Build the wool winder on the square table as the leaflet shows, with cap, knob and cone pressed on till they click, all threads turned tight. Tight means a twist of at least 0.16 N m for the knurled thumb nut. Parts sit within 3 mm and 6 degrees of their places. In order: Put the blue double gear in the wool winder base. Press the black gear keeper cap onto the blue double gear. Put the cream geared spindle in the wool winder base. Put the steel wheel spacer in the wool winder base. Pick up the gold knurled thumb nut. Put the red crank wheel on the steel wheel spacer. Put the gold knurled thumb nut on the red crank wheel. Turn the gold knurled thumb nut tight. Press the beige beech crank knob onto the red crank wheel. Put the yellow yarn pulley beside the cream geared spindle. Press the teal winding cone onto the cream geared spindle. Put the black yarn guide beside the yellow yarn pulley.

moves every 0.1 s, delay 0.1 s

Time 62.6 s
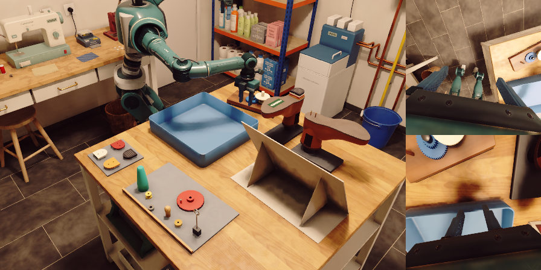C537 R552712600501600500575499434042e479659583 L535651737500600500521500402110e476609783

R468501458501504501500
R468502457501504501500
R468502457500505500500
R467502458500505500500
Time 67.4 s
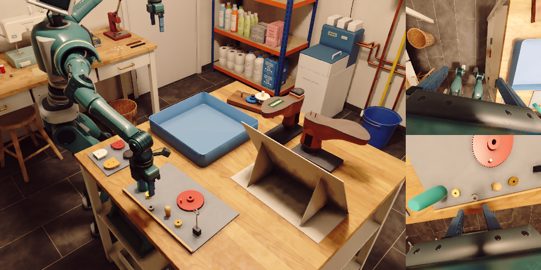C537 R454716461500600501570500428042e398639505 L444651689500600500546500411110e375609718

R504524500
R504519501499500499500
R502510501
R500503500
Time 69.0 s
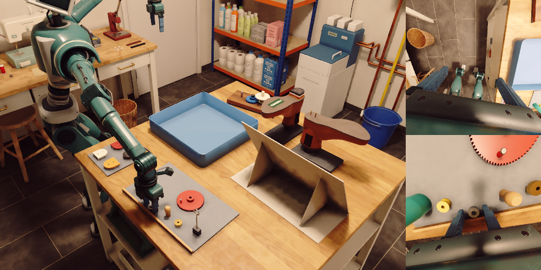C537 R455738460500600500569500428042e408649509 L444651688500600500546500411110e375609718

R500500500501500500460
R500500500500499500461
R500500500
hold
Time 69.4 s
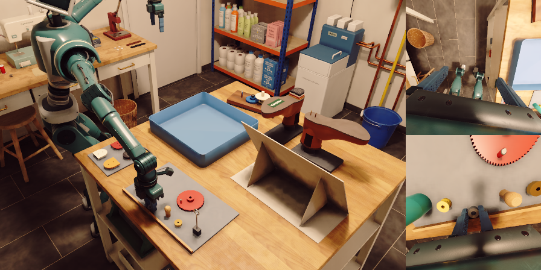C537 R455738460500600501570500429023e409650509 L444651688500600500546500411110e375609718

hold
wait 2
R500487502500501500500
R502475507
R506473519500502500500
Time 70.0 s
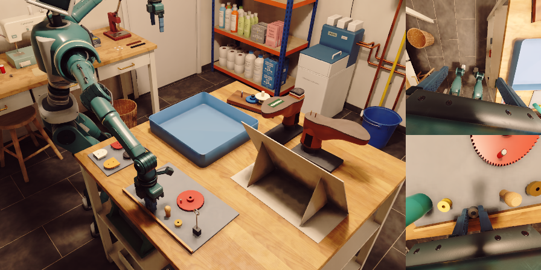C537 R455736461500600501570500428023e407648508 L444651688500600500546500411110e375609718

R512478532500503500500
R516483543500504500500
R518488549501504500500
R518490551501504500500
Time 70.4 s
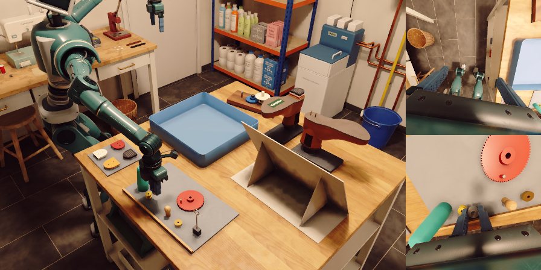C537 R460726473500600500567500425023e399640505 L444651688500600500546500411110e375609718

R519491552500505500500e499499500
R519491552500505500500
R519491552501504500500
R518492551501504500500
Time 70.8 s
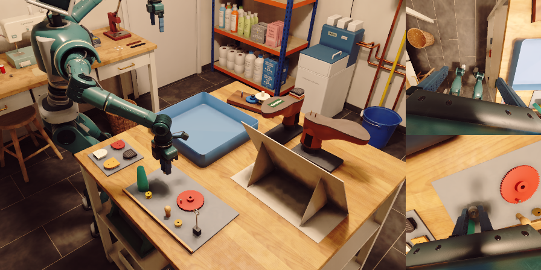C537 R468722496500600500562500421023e399638505 L444651688500600500546500411110e375609718

R518491552500505500500
R518491552500505500500
R519492551500505500500
R519495552501505499500
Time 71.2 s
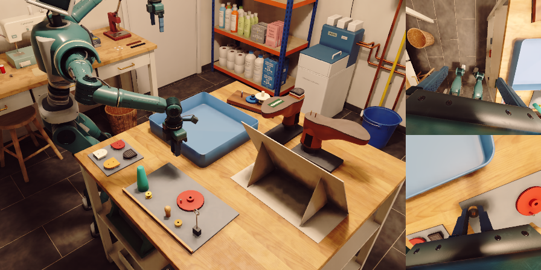C537 R476718519500600500556500417023e405642507 L444651688500600500546500411110e375609718

R519497553501504499500
R518498553500504500500
R518499552500504500500
R519500552500505500500
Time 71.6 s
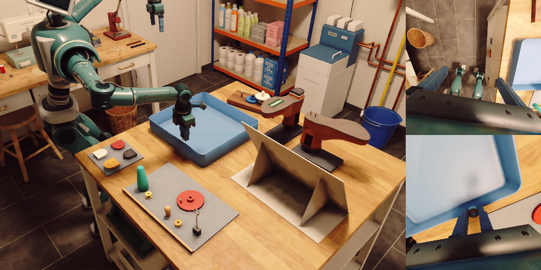C537 R484716542500600500551500414023e415651513 L444651688500600500546500411110e375609718

R519500552500505500500
R518500552500504500500e530516531
R518499552500504499500
R519499552500504499500
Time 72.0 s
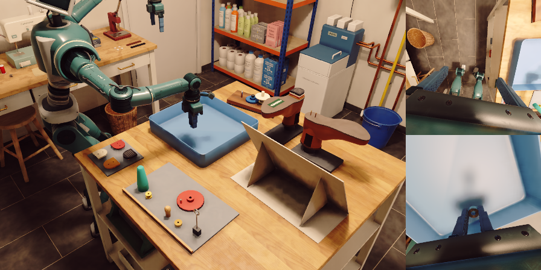C537 R492716564500600500545501410023e429660525 L444651688500600500546500411110e375609718

R518500552500504500500
R518500552500505500500
R517499551500505499500
R515499544500503499500
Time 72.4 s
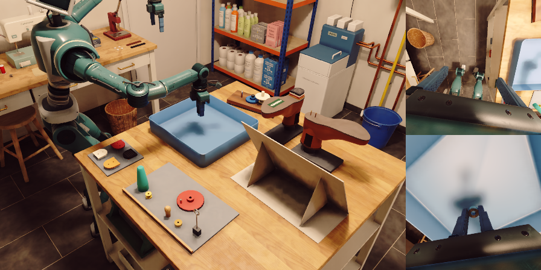C537 R500716587500600500538500408023e440664542 L444651688500600500546500411110e375609718

R512499534500502500500
R506500518501502500500
R502500505
hold
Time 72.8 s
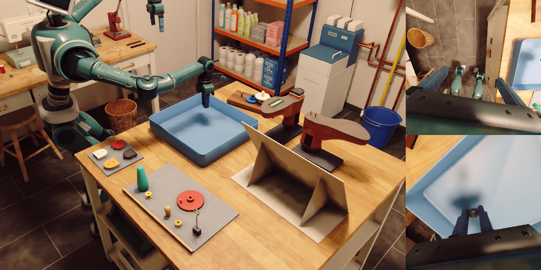C537 R506715602500600500534500406023e446665557 L444651689500600500546500411110e375609718

hold
hold
B506502500
B516506500
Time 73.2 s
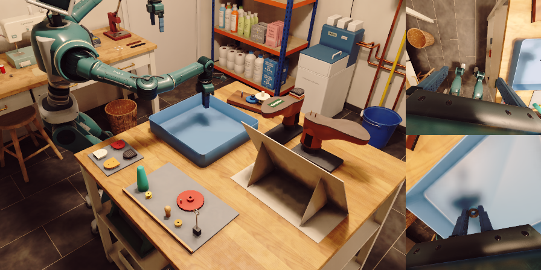C537 R506715602500600501534501406023e446665556 L444651688500600500546500411110e375609718

B528510500
B539513501
B548516501
R501500501499500500500 B554518501
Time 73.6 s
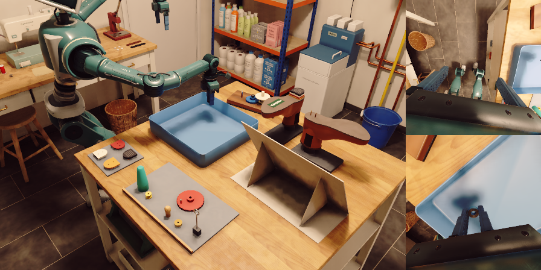C537 R513715610500600501534501406023e454665565 L451651697500600500546500411110e383609726

B558519501
B560520501
B560520501
B557519501
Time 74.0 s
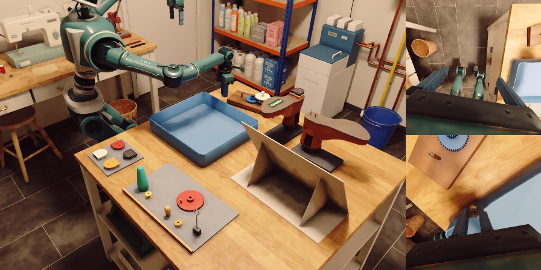C537 R532715630500600500534500406023e473665585 L470651716500600500546500411110e401609745

B551518500
R499500499 B544515500
B536512501
B526509501
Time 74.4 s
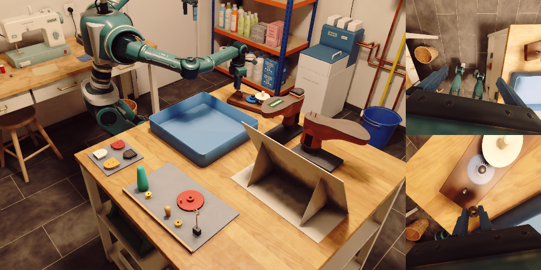C537 R549715648500600500535500406023e489665602 L487651734500600500546500411110e418609763

B514505500
hold
hold
hold
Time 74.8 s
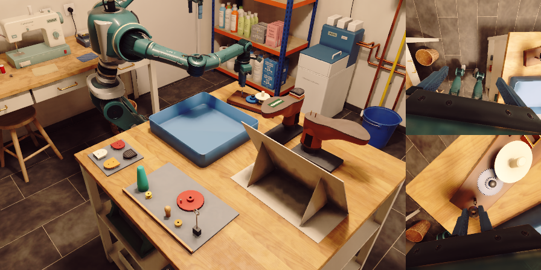C537 R554715654500600500535500406023e495665608 L492651740500600500546500411110e423609769

hold
hold
hold
hold
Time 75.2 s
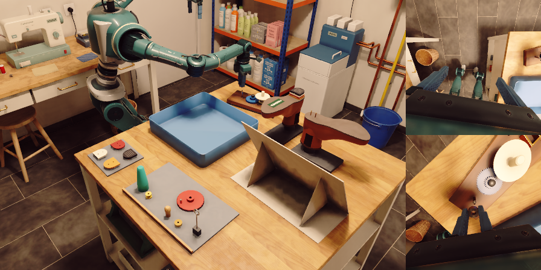C537 R554715654500600500535500406023e494665608 L492651740500600500546500411110e423609769

R503507499
R506515498
R505519498
R502517499
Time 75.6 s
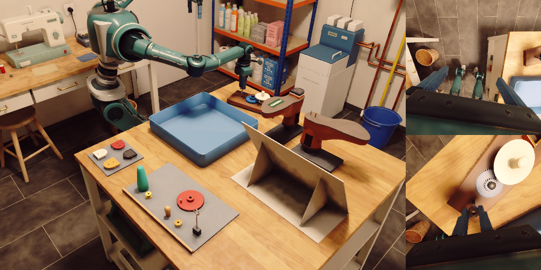C537 R555720653500600500535500406023e495666609 L492651740500600500546500411110e423609769

R500514500
R500510500
R500505500
hold
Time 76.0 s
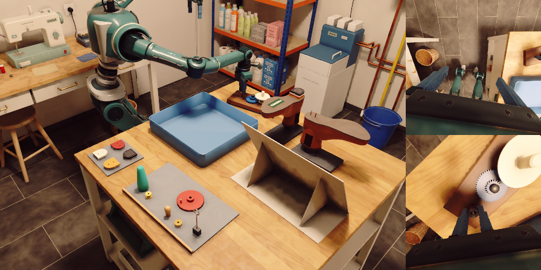C537 R556725653500600500535500406023e494668610 L492651740500600500546500411110e423609769

hold
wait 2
R500504500
R500509500
R500513500
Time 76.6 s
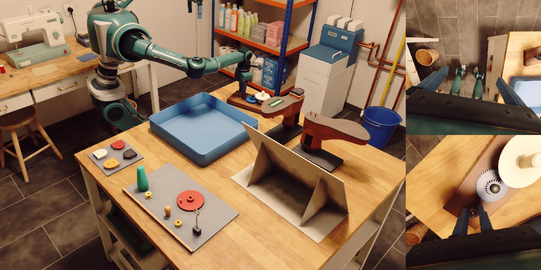C537 R556726653500600500535500406023e494669610 L492651740500600500546500411110e423609769

R500514500
R500512500
R500509500500500500511
R500505500
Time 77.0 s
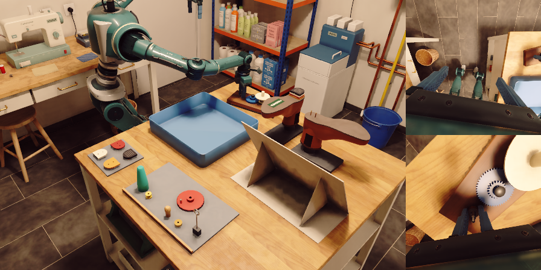C537 R556732653500600500535500406023e494671611 L492651740500600500546500411110e423609769

hold
hold
R500498500
R500488500
R499476500
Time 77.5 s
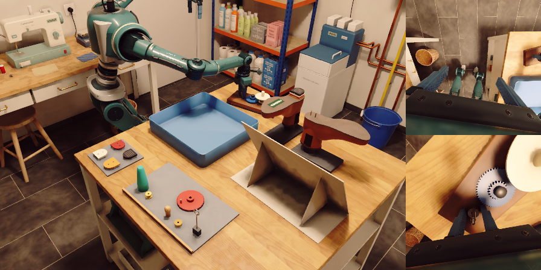C537 R556732653500600500535500406034e494671611 L492651740500600500546500411110e423609769

R496467501500501500500
R490465501500502500512
R475473503500504500500
R461484505500506500500
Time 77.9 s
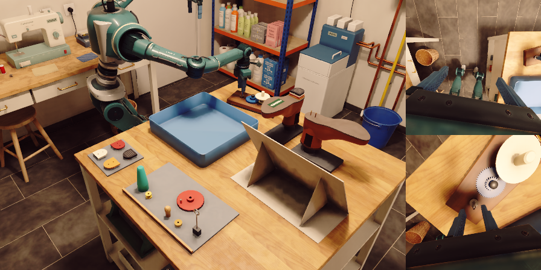C537 R554720653501600500533500406040e494667607 L492651740500600500546500411110e423609769

R453492505500507501500
R452494506500507501500
R458495505500506501500
R468497504500505501500
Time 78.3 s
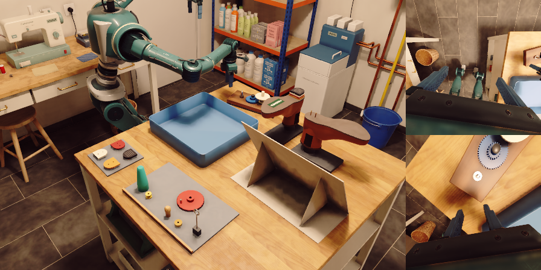C537 R535714656501600500524500403046e490667596 L492651740500600500546500411110e423609769

R482499503
R494500501500501501500
hold
hold
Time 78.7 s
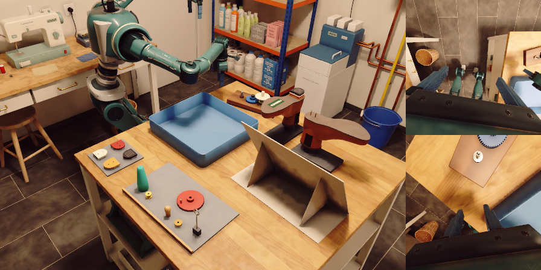C537 R526713657500600500520500402046e488667593 L492651740500600500546500411110e423609769

B498499500
B492498500
B485497500
B477495500
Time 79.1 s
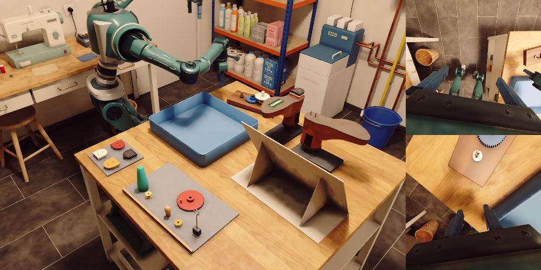C537 R525713656500600500520500402046e487667592 L491651739500600500546500411110e422609768

B469493500
B462492500
B456491500
B451489500
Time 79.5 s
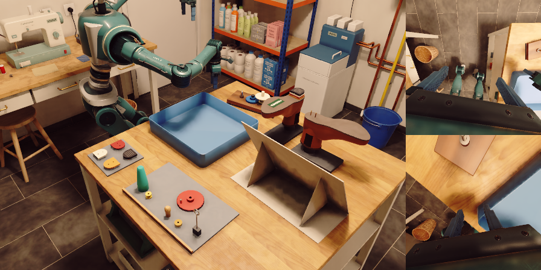C537 R515713647500600500520500402046e477667584 L481651731500600500546500411110e412609759

B446488500
B441487500
B437486500
B434485500
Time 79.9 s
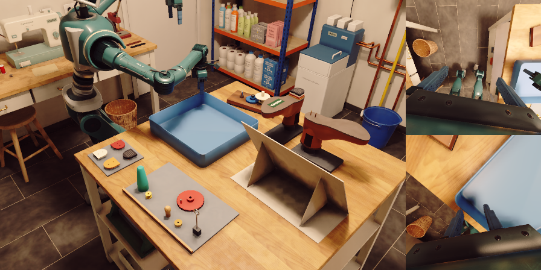C537 R497713632500600500520500402046e459667568 L462651715500600500546500411110e394609744

B432485500
B432485500
B432485500
B432485500
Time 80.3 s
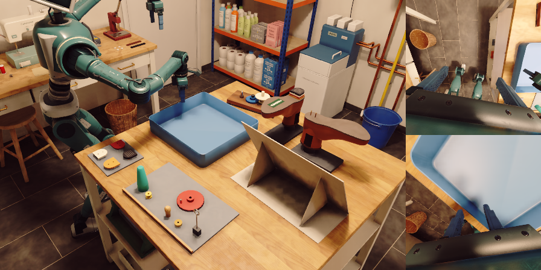C537 R474713612500600500520500402046e436667548 L439651695500600500546500411110e370609724

B434486500
B437486501
B440487501
B444488500
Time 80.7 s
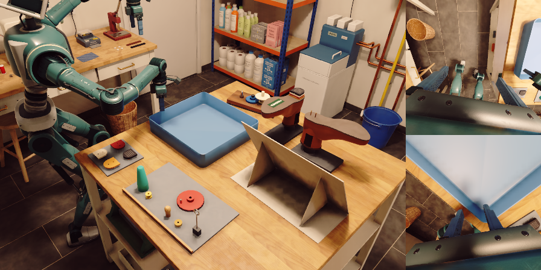C537 R451713593500600500520500402046e413667529 L416651676500600500546500411110e348609705

B450489499
B456490500
B462492500
B468493500
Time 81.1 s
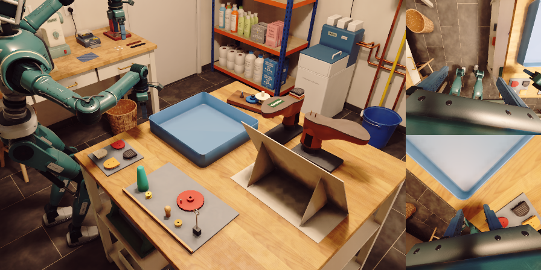C537 R433713578500600500520500402046e395667514 L399651661500600500546500411110e330609690

B476495500
B484496500
B492498500
B496498500
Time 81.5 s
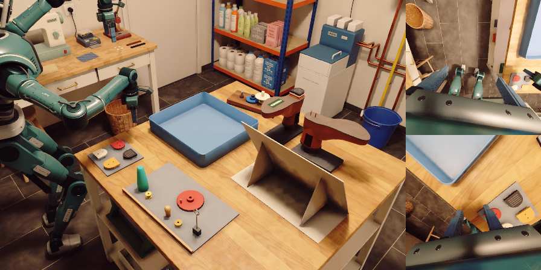C537 R424713570500600500520500402046e387667507 L390650653500600500546500411110e321609682

B496496500
B491491500
B486485500
B481480500
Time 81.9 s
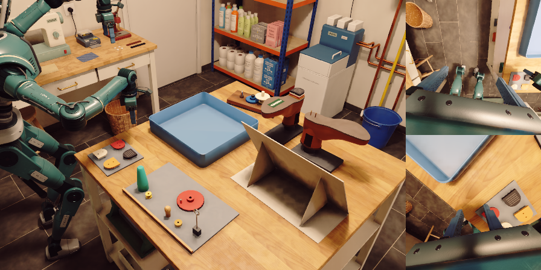C537 R424713568500600500520500402046e385667504 L389651651500600500546500411110e320609679

B477476500
B473473500
B471469500
B469467500
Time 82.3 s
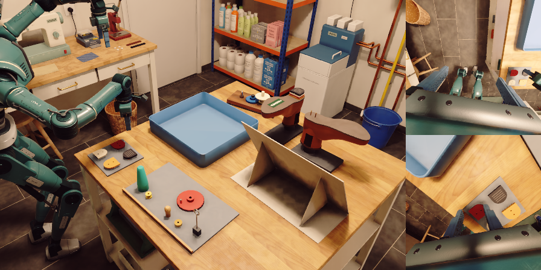C537 R420713554500600500520500402046e382667490 L385651637500600500546500411110e316609666

B467465500
B465464500
B465464500
B466464500
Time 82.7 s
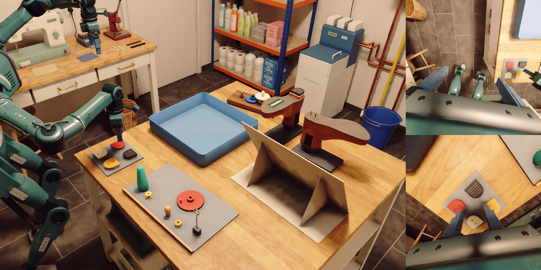C537 R414713534500600500520500402046e376667470 L380651617500600500546500411110e311609646

B467465500
B468466500
B470469500
B474472500
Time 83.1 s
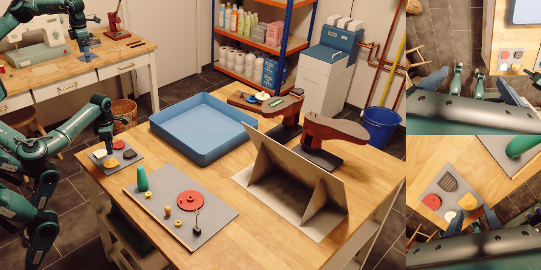C537 R408713513500600500520500402046e370667449 L374651596500600500546500411110e305609625

B477476500
B481480500
B485484500
B489489500
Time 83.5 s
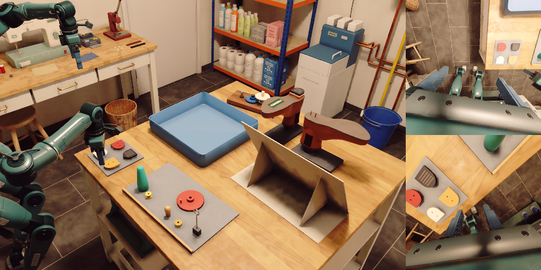C537 R404713499500600500520500402046e366667435 L370651582500600500546500411110e301609611

B494494500
hold
B501498500
B502496500
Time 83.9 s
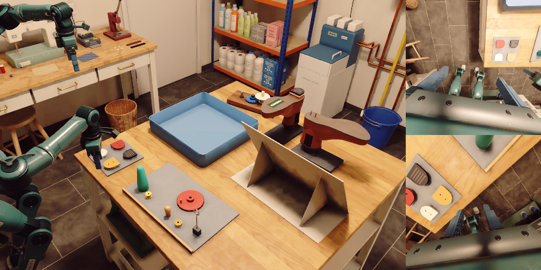C537 R403713494500600500520500402046e365667431 L368651577500600500546500411110e300609606

B502493500
B503490500
B504487500
B505485500
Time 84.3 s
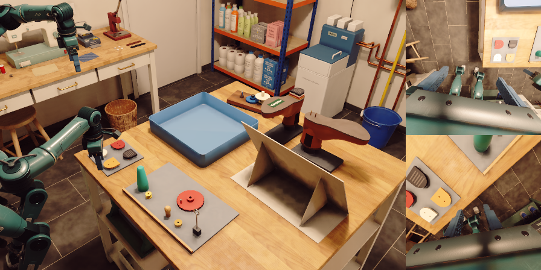C537 R405713493500600500520500402046e367667429 L371651576500600500546500411110e302609604

B505483500
B506481500
B507479500
B508477500
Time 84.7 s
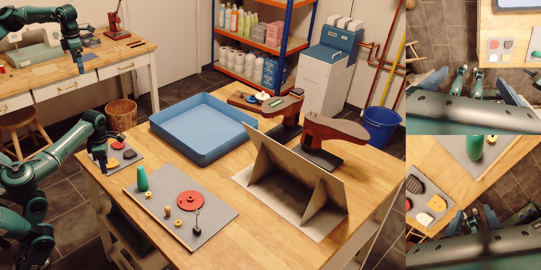C537 R411713487500600500520500402046e373667423 L376651570500600500546500411110e308609599

B508475499
B509473499
B509471500
B510469500
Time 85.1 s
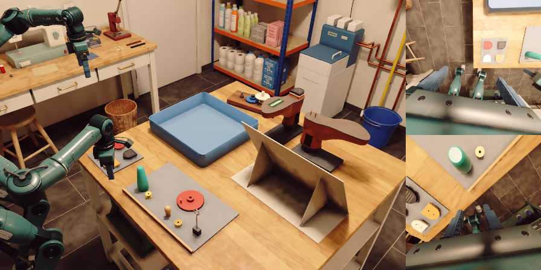C537 R419713479500600500519500402046e381667415 L385651562500600500546500411110e316609591

B511468500
B511467500
B511465500
B512464500
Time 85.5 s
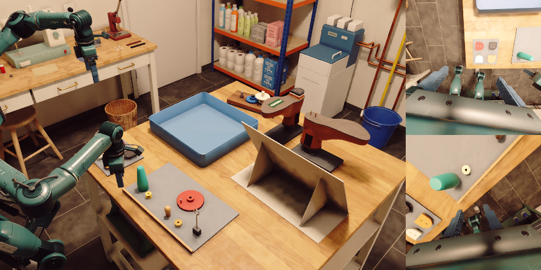C537 R430713469500600500519500402046e392667405 L395651552500600500546500411110e327609581

B513463500
B513462500
B513461500
B513461500
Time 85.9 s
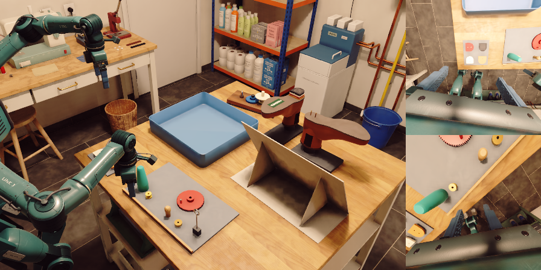C537 R442713457500600500519500402046e404667393 L408651540500600500546500411110e339609569

B513461500
B513461500
B513460500
B513460499
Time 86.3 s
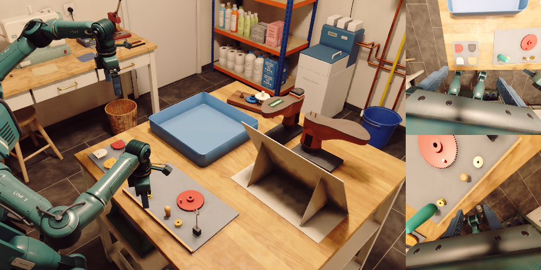C537 R455713445500600500519500402046e417667381 L421651528500600500546500411110e352609557

B513460499
B513461500
B512462500
B512462500
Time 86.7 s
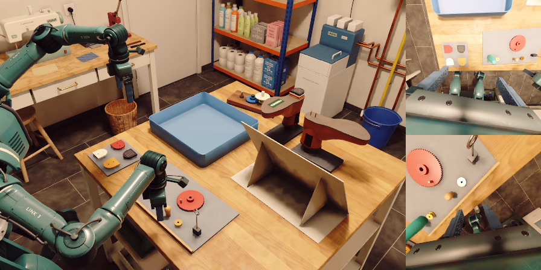C537 R469713431500600500519500402046e430667368 L434651515500600500546500411110e366609544

B512463500
B512464500
B512465500
B511466500
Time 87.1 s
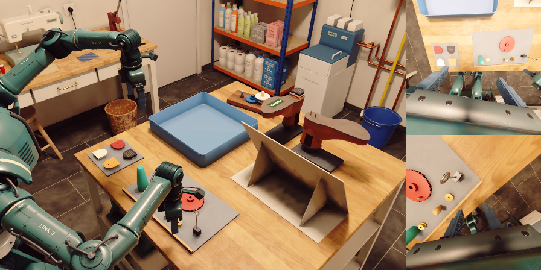C537 R481713419500600500519500402046e443667356 L447651503500600500546500411110e378609532

B511468500
B510469500
B510471500
B509473500
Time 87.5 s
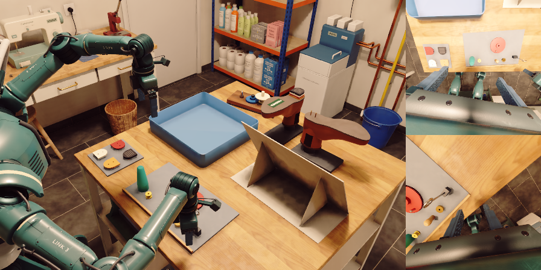C537 R492713409500600500519500402046e454667345 L458651492500600500546500411110e389609521

B508475500
B507477500
B507479499
B507481499
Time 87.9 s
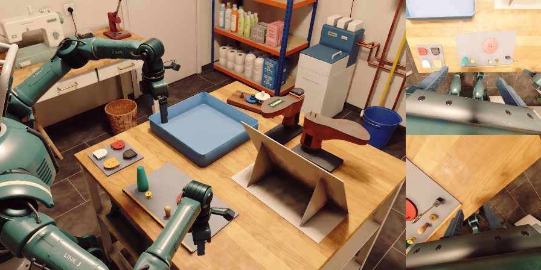C537 R500713401500600500519500402046e462667337 L466651484500600500546500411110e397609513

B506483500
B505485500
B504488500
B503490500
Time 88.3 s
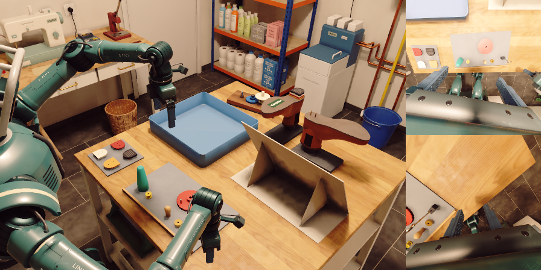C537 R506713395500600500519500402046e468667331 L472651478500600500546500411110e404609507

B502493500
B501495500
hold
hold
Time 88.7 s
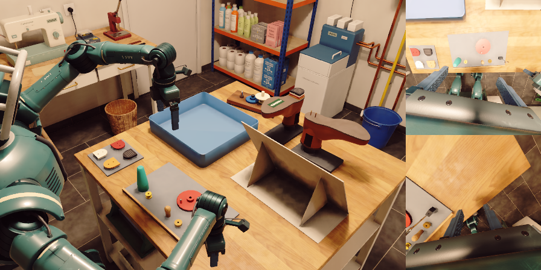C537 R509713392500600500519500402046e470667329 L475651476500600500546500411110e406609505

hold
R509501505500501500500 L501509496500495500460
R519503511500503500500 L502519490500490500460
R527505516500504500500 L503529486500486500460
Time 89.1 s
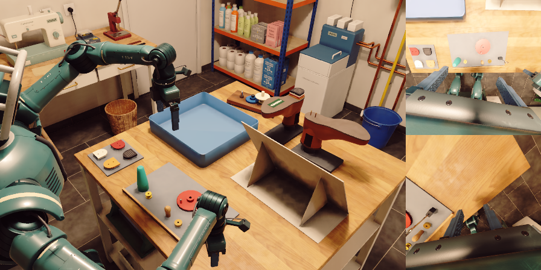C537 R509713393500600500519500402046e471667330 L475651476500600500547500412110e406609505

R531505519500505500500 L504534484500483500460
R529504518500505499500 L504537482500482500460
R523504514500504499500 L504537481500482500466
R513502507 L503537481500482500500
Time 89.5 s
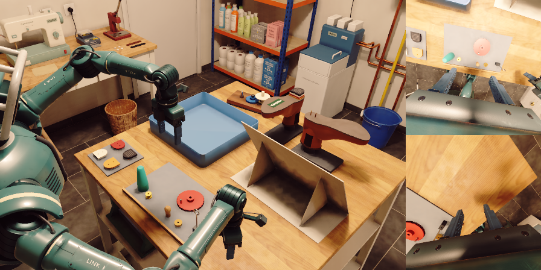C537 R522715401500600500512500401046e476668343 L476666468500600501568500427071e410613504

L503537481500481500500e510509491
L503537482500481500500e511509489
R500500500 L504536481500481500500
L504537482500481500500
